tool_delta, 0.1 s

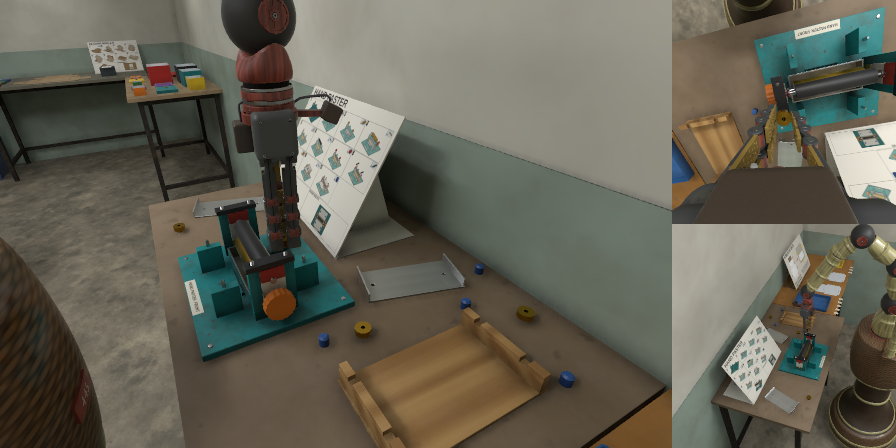R -88 277 482, 0 100 -1, -29 1 96, 23. Base. Camera 433, -2 49 87, 100 3 0

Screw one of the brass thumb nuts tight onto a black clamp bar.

R501500501500499499491 B500500500
